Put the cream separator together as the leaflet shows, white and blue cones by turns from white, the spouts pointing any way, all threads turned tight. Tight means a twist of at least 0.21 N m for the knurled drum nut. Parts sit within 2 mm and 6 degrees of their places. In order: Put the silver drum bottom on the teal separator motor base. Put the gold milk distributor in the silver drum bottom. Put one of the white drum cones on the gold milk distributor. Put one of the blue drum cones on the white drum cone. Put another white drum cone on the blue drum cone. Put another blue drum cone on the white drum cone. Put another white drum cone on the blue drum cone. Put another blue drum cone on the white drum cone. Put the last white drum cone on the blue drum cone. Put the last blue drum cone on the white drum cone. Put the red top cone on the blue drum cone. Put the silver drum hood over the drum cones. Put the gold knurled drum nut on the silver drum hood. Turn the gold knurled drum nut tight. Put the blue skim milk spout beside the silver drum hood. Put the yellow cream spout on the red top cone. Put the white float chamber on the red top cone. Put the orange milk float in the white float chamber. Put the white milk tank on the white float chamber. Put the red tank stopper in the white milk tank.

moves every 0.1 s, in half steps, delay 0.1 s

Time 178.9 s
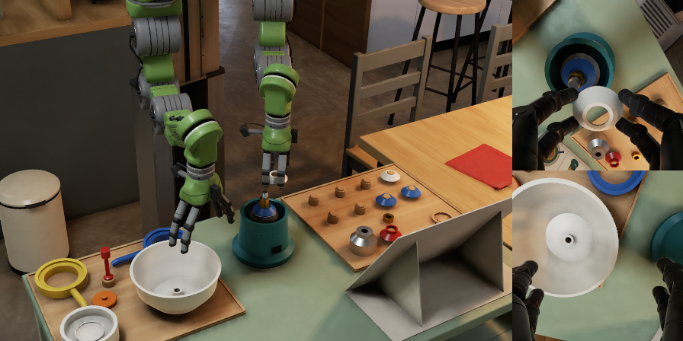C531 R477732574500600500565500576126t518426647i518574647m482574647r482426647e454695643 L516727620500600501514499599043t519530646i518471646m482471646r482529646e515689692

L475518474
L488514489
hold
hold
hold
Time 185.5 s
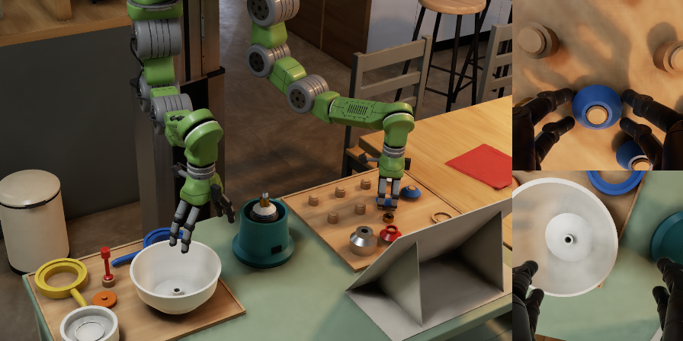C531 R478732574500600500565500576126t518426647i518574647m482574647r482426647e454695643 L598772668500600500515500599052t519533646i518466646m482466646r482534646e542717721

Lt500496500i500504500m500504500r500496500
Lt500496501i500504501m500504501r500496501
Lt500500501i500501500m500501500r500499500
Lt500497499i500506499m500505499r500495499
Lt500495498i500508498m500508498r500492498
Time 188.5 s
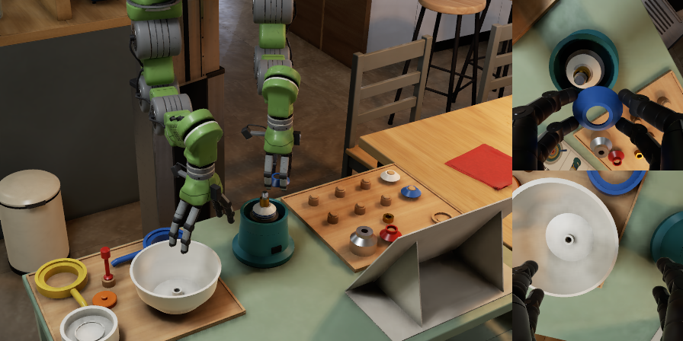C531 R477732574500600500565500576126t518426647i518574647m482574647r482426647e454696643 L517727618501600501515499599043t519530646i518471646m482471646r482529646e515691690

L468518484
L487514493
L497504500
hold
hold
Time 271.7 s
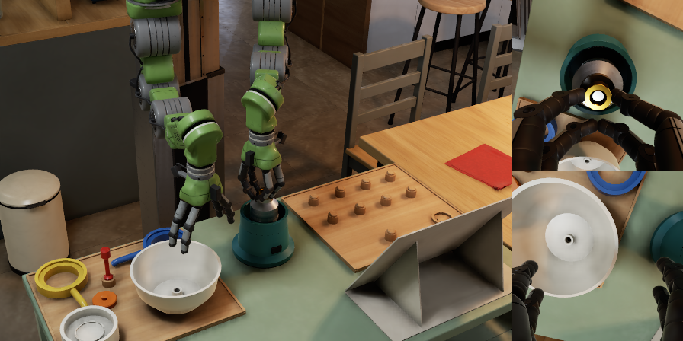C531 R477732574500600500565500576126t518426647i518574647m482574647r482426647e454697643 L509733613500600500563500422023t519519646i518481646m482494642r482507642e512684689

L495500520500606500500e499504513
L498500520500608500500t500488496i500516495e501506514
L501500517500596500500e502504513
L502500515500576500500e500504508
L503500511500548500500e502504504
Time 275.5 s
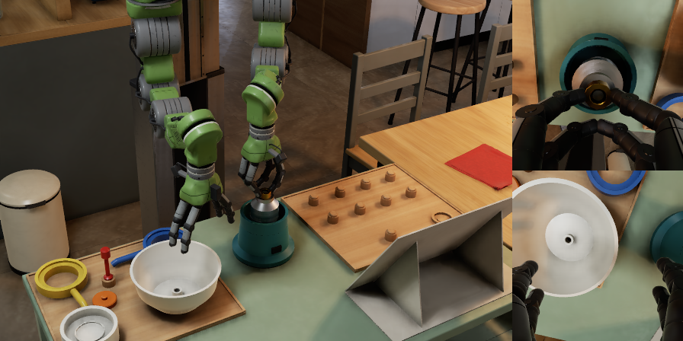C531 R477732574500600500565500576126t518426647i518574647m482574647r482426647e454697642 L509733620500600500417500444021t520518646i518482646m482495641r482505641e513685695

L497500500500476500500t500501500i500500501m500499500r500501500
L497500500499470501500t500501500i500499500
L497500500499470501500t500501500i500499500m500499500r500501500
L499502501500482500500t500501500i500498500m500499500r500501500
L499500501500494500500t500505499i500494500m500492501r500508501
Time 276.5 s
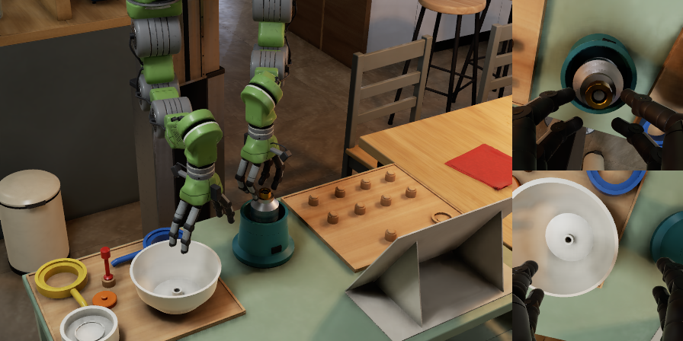C531 R477732574500600500564500576126t518426647i518574647m482574647r482426647e454697643 L509730619500600500433500426050t519532647i518466647m482472646r482527646e513685694

L530472509500496500500t500499500m500498500
L559482513500494500500r500501500
L584492520500492500500i500501500
L602500525500490500500
L606502529500490500500
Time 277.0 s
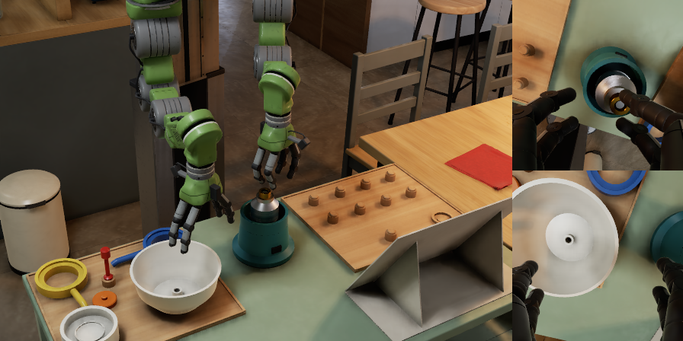C531 R477732574500600500564500576126t518426647i518574647m482574647r482426647e454697643 L524725622500600500437500422046t518531647i518469647m482470646r482530646e520683697

L605504534500490500500
L602506537500490500500
L601506541501490499500
L600506545501492499500
L597504551500492497500
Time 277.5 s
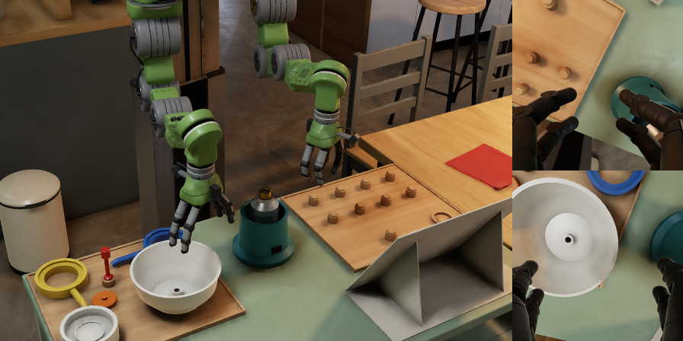C531 R477732574500600500564500576126t518426647i518574647m482574647r482426647e454697643 L553727631499600500445500417046t518531647i518469647m482470646r482530646e530684703

L594506557501492499500
L590504561500492500500
L588506564500492500500
L585504570501492499500
L581504574501492499500
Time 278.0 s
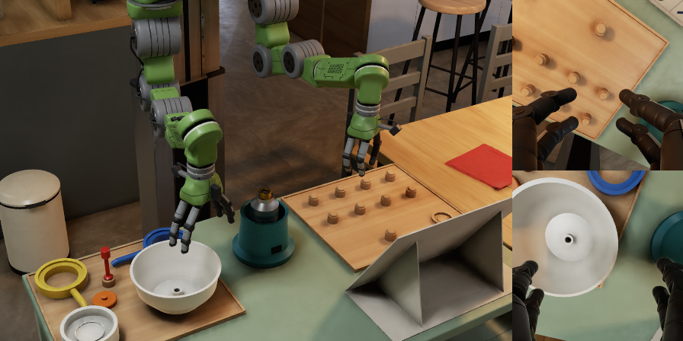C531 R478732574500600500564500576126t518426647i518574647m482574647r482426647e454697643 L580729648499600500452500412046t518531647i518469647m482470646r482530646e538684711

L577504579501492499500
L574506582501492499500
L569506585501492499500
L563506588501492499500
L560506591501490499500
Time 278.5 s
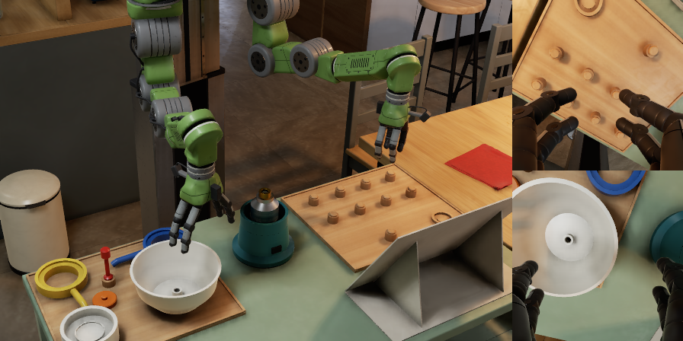C531 R478732574500600500565500576126t518426647i518574647m482574647r482426647e454697643 L598730668500600500458500409046t518531647i518469647m482470646r482530646e544688720

L556506592500490500500
L552506591500492500500
L546506586501492499500
L536504571501492499500
L525502550501494499500
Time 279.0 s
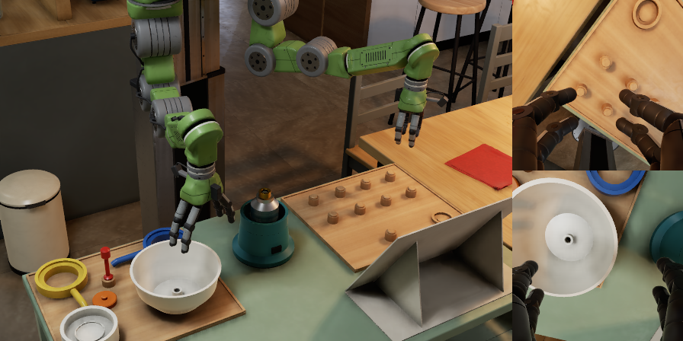C531 R478732574500600500565500576126t518426647i518574647m482574647r482426647e454697642 L613732692500600499466499406046t518531647i518469647m482470646r482530646e548690728

L513500528
hold
hold
hold
hold
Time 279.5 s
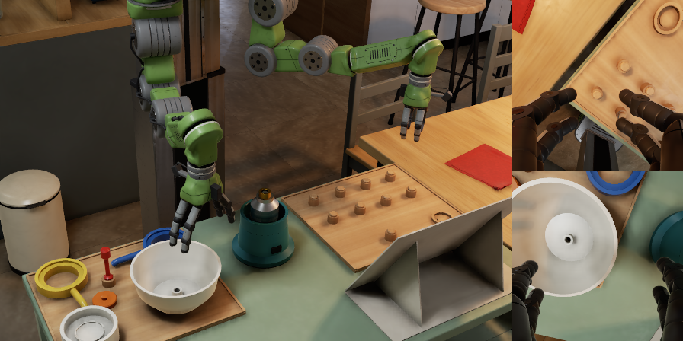C531 R478732574500600500565500576126t518426647i518574647m482574647r482426647e454697642 L616732696500600500467500406046t518531647i518469647m482470646r482530646e549690729

hold
L497500500
hold
hold
hold
B498498500
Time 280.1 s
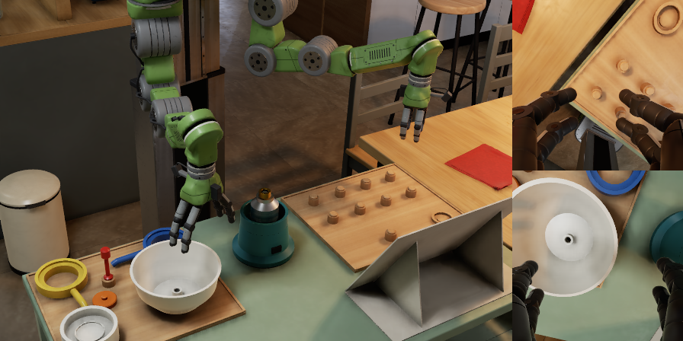C531 R478732574500600500565500576126t518426647i518574647m482574647r482426647e454697643 L615732696500600500467500406046t518531647i518469647m482470646r482530646e548690729

B494490500
B487479500
B480468500
B474460500
B470453500
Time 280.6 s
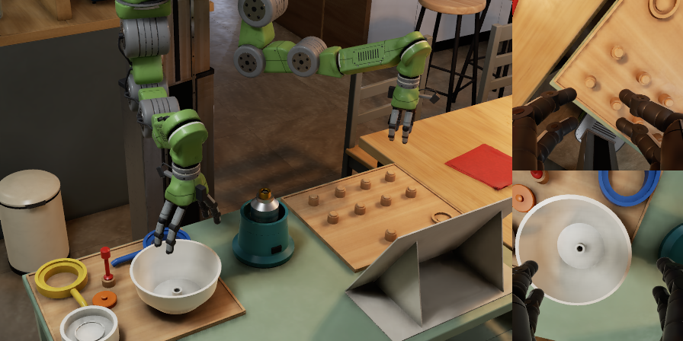C531 R463732572500600500564500576126t518426647i518574647m482574647r482426647e439697640 L601733694500600500467500406046t518531647i518469647m482470646r482530646e533690727

B468448500
B467446500
B467447500
B468450500
B471455500
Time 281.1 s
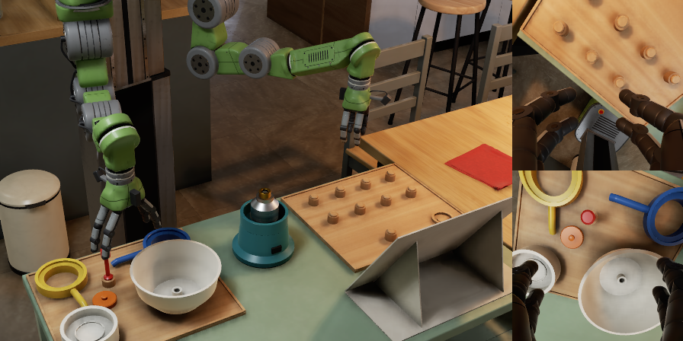C531 R430732566500600500564500576126t518426647i518574647m482574647r482426647e406697635 L567732688500600500467500406046t518531647i518469647m482470646r482530646e501690721

B476462500
B482471500
B489482500
B495493500
hold
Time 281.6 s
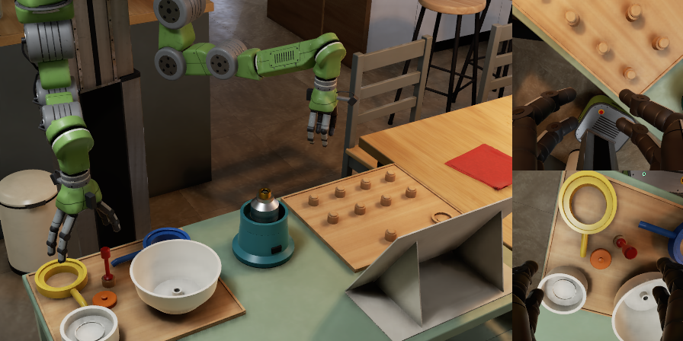C531 R413732564501600500565499576126t518426647i518574647m482574647r482426647e390697632 L551732686501600500467500406046t518531647i518469647m482470646r482530646e485690718

hold
hold
hold
hold
hold
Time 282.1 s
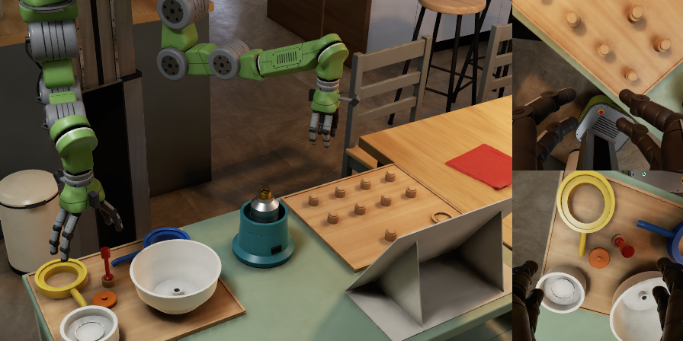C531 R414732564500600500564500576126t518426647i518574647m482574647r482426647e390697632 L552732686500600500467500406046t518531647i518469647m482470646r482530646e485690719

hold
hold
hold
R508502512500506500500
R515506525500514500500
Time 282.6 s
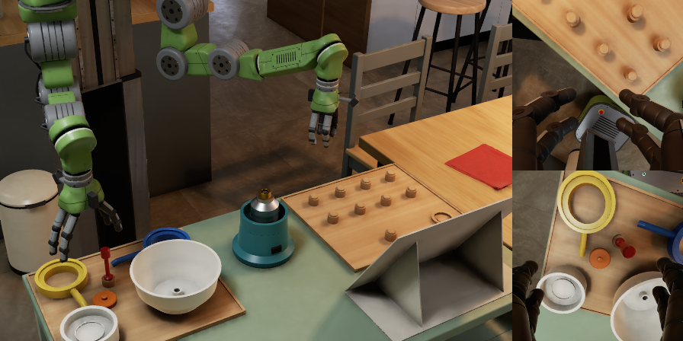C531 R415732565500600500566500575126t518426647i518574647m482574647r482426647e391697633 L552733686500600500467500406046t518531647i518469647m482470646r482530646e485690719

R526512537500522500500
R533514544500528500500
R538516551500532500500
R540516553500534500500
R542518555501536499500
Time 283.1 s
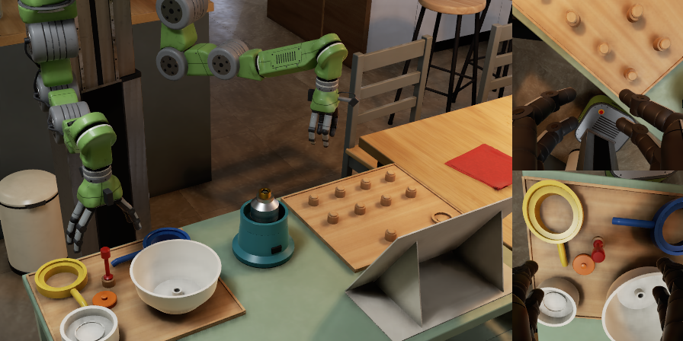C531 R424737577500600499583500555126t518426647i518574647m482574647r482426647e392702641 L552733686500600500467500406046t518531647i518469647m482470646r482530646e485690719

R542518555501536499500
R540520553501534499500
R540520553500534500500
R540520553500534500500
R540522553501534499500
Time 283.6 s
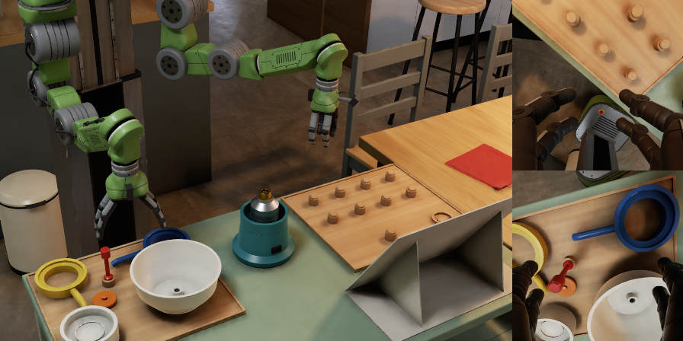C531 R436742591500600499597501525126t518426647i518574647m482574647r482426647e393708649 L552733686500600500467500406046t518531647i518469647m482470646r482530646e485690719

R540530553501534499500
R540538553501534499500e502524521
R540546553501534499500e501520523
R539552552501534499500e501526520 Le501500499
R532550543501528499500e501526514
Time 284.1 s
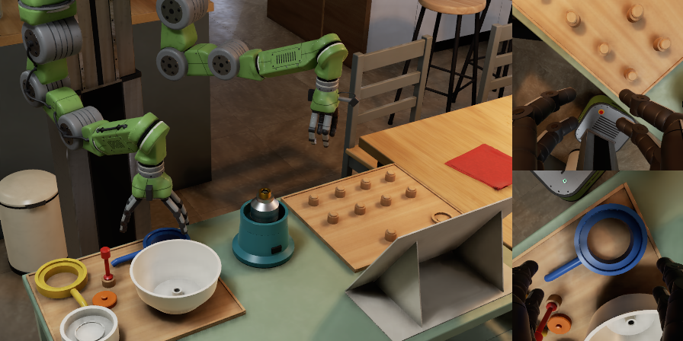C531 R448753606499600500600501493126t518426647i518574647m482574647r482426647e394715655 L552733686500600500467500406046t518531647i518469647m482470646r482530646e485690719

R521544530501520499500
R511544518500512500500
R505540507499506499500
R500524503
hold
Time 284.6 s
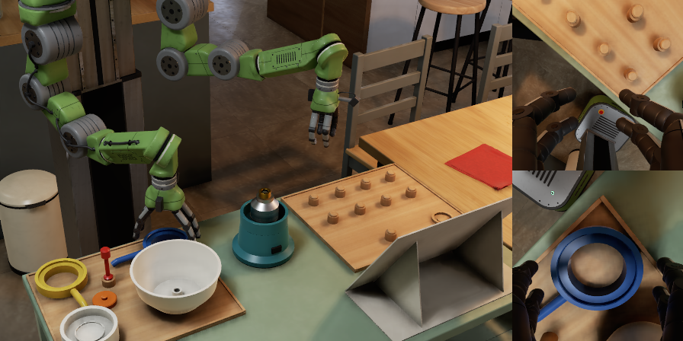C531 R451764610500600500598500482126t518426647i518574647m482574647r482426647e393721657 L552733686500600500467500406046t518531647i518469647m482470646r482530646e485690719

hold
hold
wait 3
R497498497
hold
R497500500
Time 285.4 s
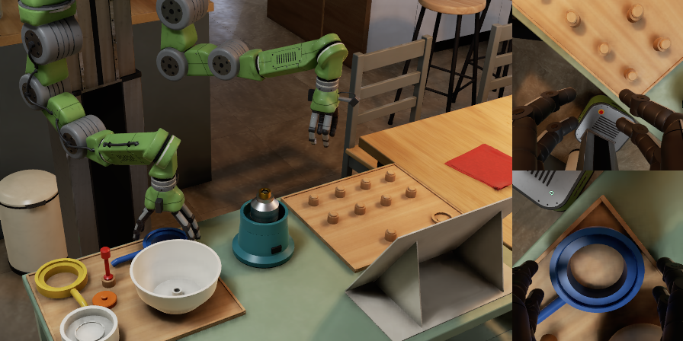C531 R451764610500600500598500482126t518426647i518574647m482574647r482426647e393721657 L552733686500600500467500406046t518531647i518469647m482470646r482530646e485690719

hold
hold
R499516501t500505500i500495500m500495500r500505500
R499532501t500511500i500489500m500489500r500511500
R499530501t500508501i500495501m500495501r500505501
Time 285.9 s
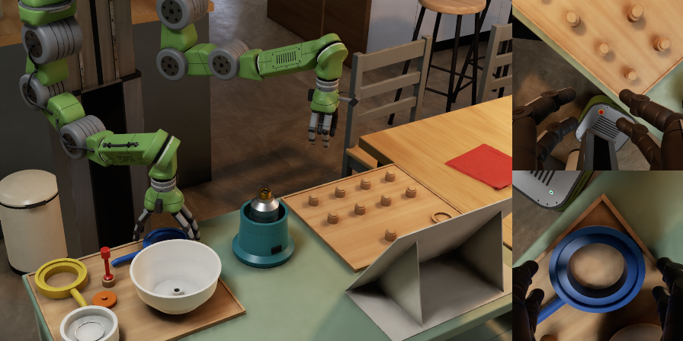C531 R451767610500600500598500482124t518430647i518570647m482570647r482430647e393723657 L552733686500600500467500406046t518531647i518469647m482470646r482530646e485691719

R497516500t500504501i500493502m500493502r500507502
Rt500497499i500499499m500499499r500501499
Rt500500499r500502499
Rt500502499i500504499m500504499r500496499
Rt500503501i500497501m500497501r500503501
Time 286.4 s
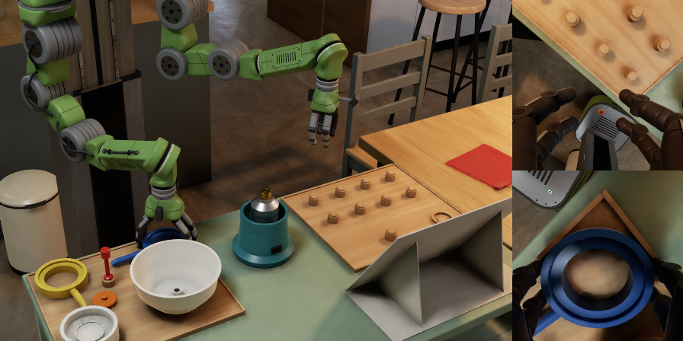C531 R451770610500600500598500482114t518435647i518565647m482564647r482435647e392724657 L552733686500600500467500406046t518531647i518469647m482470646r482530646e485690719

R499500501t500510501i500483502m500484502r500516502
Rt500517502i500472502m500472502r500528502
Rt500519501i500470501m500471501r500530501
Rt500518502
R497496500
R500478500i500473502m500474502r500528502
R504456501t500516502i500475502m500476502r500526502
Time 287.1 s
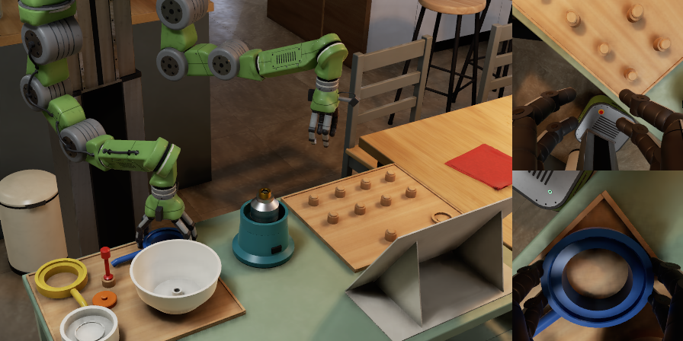C531 R451770610500600500598500482107t519438647i518562647m482561647r482438647e393723657 L552733686500600500467500406046t518531647i518469647m482470646r482530646e485691719

R519444503t500514502i500477502m500478502r500524502
R534438504t500513502i500478502m500479502r500522502
R553432505t500512501i500480502m500480502r500521502
R567426507m500481502
R574424508i500481502r500520502
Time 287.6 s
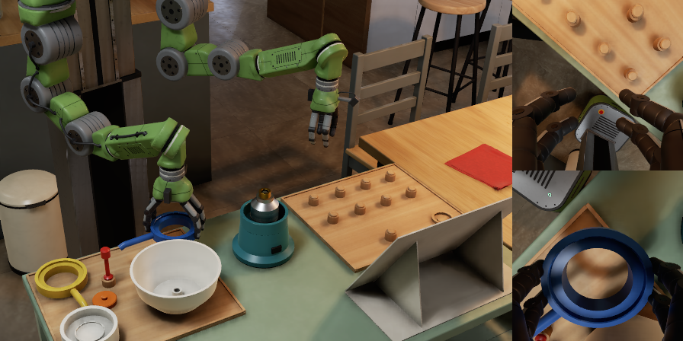C531 R460753611500600500598500482108t519438647i518562647m482561647r482437647e402713652 L552733686500600500467500406046t518531647i518469647m482470646r482530646e485691719

R573424510m500482502
R573422510t499511502i500482502m500483502r500519502
R573422510i500483502
R574422508m500484502r500518502
R574428508m500483502r500519502
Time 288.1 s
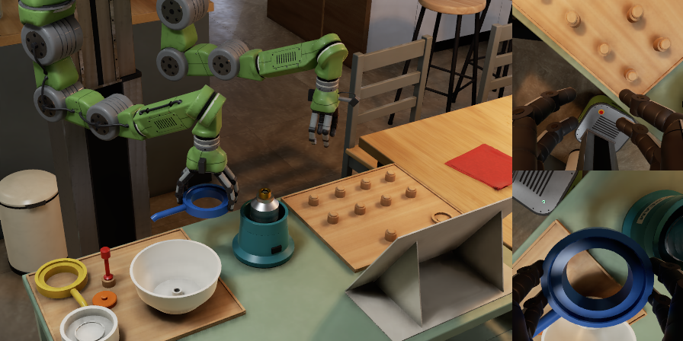C531 R481733613499600500598501482108t518438647i518562647m482561647r482437647e420695647 L552733686500600500467500406046t518531647i518469647m482470646r482530646e485691719

R580444508t500512501i500481502m500482502r500520502
R584462509m500481502r500521502
R585480511i500480502
R581494509
R561506507i500481502m500482502r500520502
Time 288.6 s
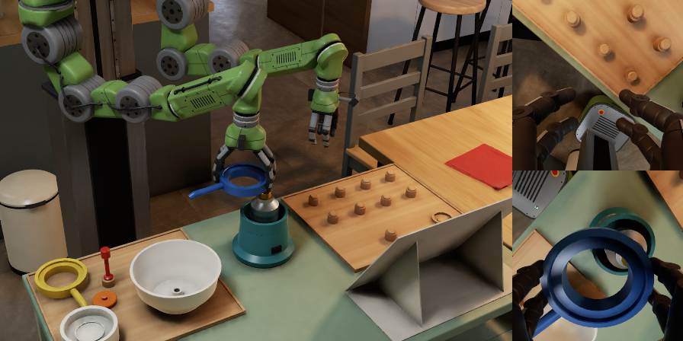C531 R504722615498600500598502482108t518438647i518562647m482561647r482437647e440685643 L552733686500600500467500406046t518531647i518469647m482470646r482530646e485691719

R538512505
R517510502t500511502i500482502m500483502r500519502
hold
hold
R494500500
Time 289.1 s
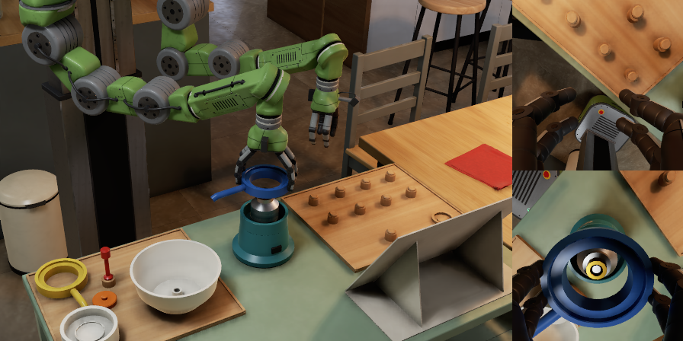C531 R512724616499600500598501482108t519438647i518562647m482561647r482437647e445686643 L552733686500600500467500406046t518531647i518469647m482470646r482530646e485690719

Rt500512501i500481502m500482502r500520502
R496506499501500499500
R494514500
R494536500e494520500
R494560500e492532503
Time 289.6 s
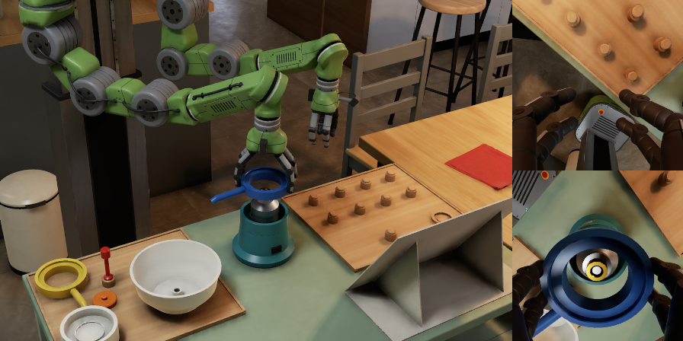C531 R512727616500600500598500482108t519438647i518562647m482561647r482437647e444689643 L552733686500600500467500405046t518531647i518469647m482470646r482530646e485690719

R497570500
R497566500t500511502i500483502m500483502r500519502
R497544500m500484502r500518502
R496526502t499510502
Rt499511501m500483502r500519502
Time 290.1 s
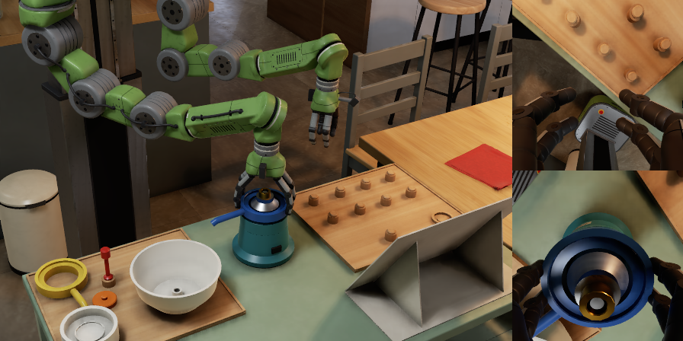C531 R512743616500600500598500482108t519438647i518562647m482561647r482437647e442698644 L552733686500600500467500405046t518531647i518469647m482470646r482530646e485691719

R496500502t500512501i500481502m500482502r500520502
Rr500521502
hold
Rt500509502i500486502m500486502r500515502
Rt500503501i500495501m500495501r500505501
R497500500500498500500t500499500i500501500m500501500r500499500
Rt500499500i500501500m500501500r500499500
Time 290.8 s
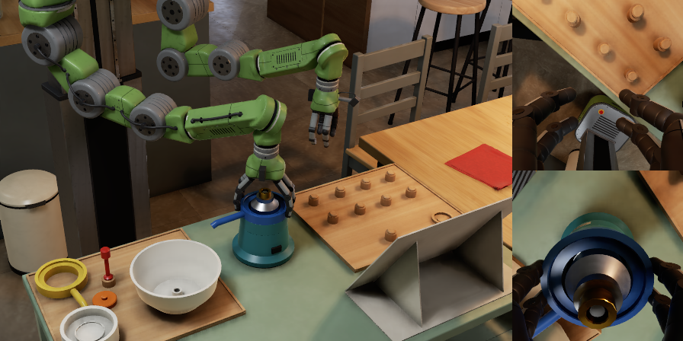C531 R512743616500600500598500482110t519437647i518563647m482562647r482436647e442698644 L552733686500600500467500406046t518531647i518469647m482470646r482530646e485691719

Rt500499500i500502500m500502500r500499500
R497500500499502499500t500498500i500502500m500502500r500498500
Rt500494500i500505500m500506500r500494500
R496498502500500500500t500491500i500508500m500509500r500492500
R496492502i500507500
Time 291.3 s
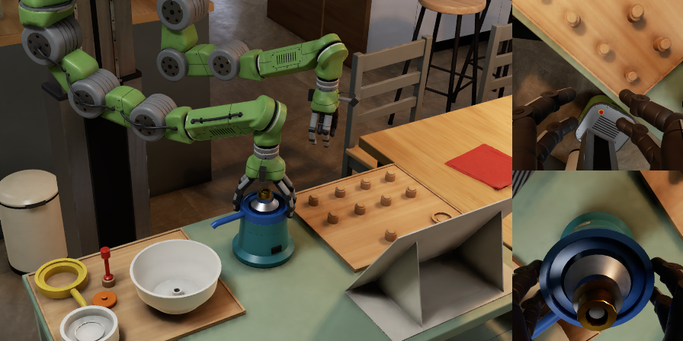C531 R512744616500600500598500482121t519431647i518568647m482568647r482430647e442698644 L552733686500600500467500406046t518531647i518469647m482470646r482530646e485691719

R496474499
R496454499i500501500m500501500
R490446496
R481448491
R458458475500498500500
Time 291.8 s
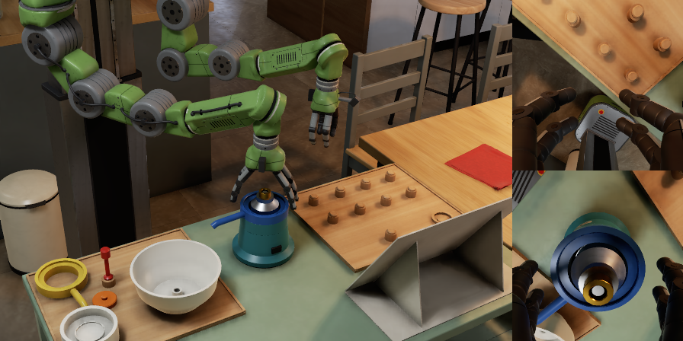C531 R511734615500600500598500483126t519426647i518574647m482574647r482426647e442693643 L552733686500600500467500406046t518531647i518469647m482470646r482530646e485691719

R437472459500496500500
R418486447501496501500
R407496442501496501500
R403506440501494501500
R403512443500494503500
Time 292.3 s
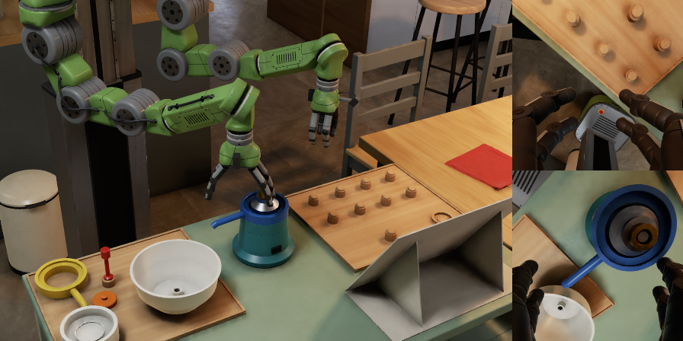C531 R492729603501600500599499486126t519426647i518574647m482574647r482426647e427694639 L552733686500600500467500406046t518531647i518469647m482470646r482530646e485691719

R400514446500496503500
R399516448500496503500
R397516452500496503500
R396514456499496501500
R394514459499496501500
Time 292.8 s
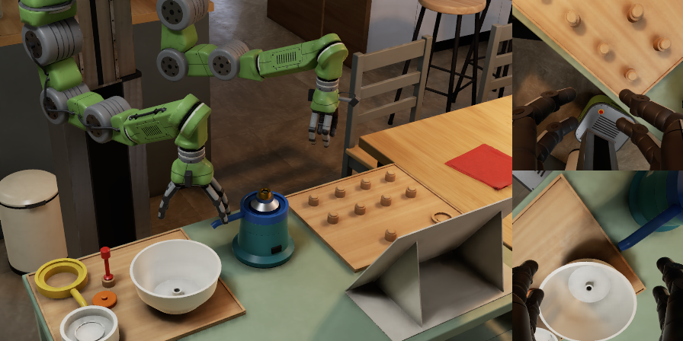C531 R466733589501600500600499491126t519426647i518574647m482574647r482426647e410698638 L552733686500600500467500405046t518531647i518469647m482470646r482530646e485691719

R392514461500496503500
R392514466
R391514471500496503500
R389514476e448496515 Le501502499
R389514479501496501500e453500516
